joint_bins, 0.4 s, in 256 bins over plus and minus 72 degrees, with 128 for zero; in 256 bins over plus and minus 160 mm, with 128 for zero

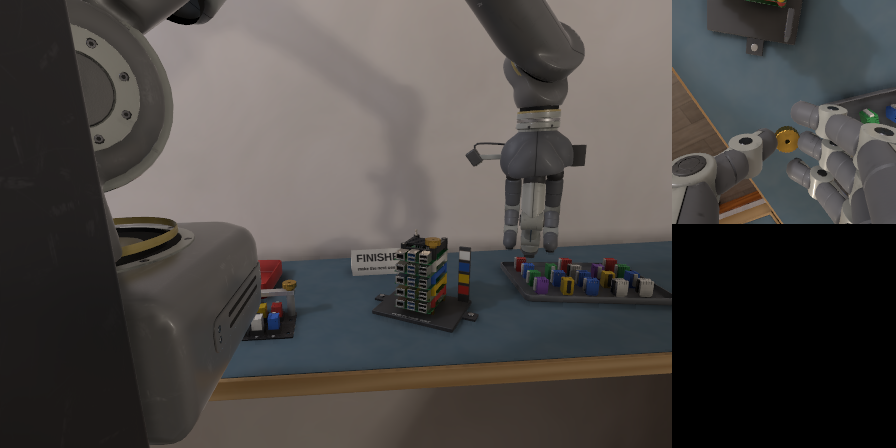R joints 45 37 -12 93 -7 59 -52, 408 -480 133, 0 -1 -100, 91 -41 0, 18, tips 0 -18 175, 30 15 176, 0 23 179, -30 14 176. Torso joints 759. Base. Camera -194 -197 310, 97 5 -23, 5 -100 -4

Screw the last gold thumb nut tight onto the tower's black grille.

134 118 148 136 113 129 63 6 128 128 128 128 128 128 128 128 128 128 128 128 128 128 128 128
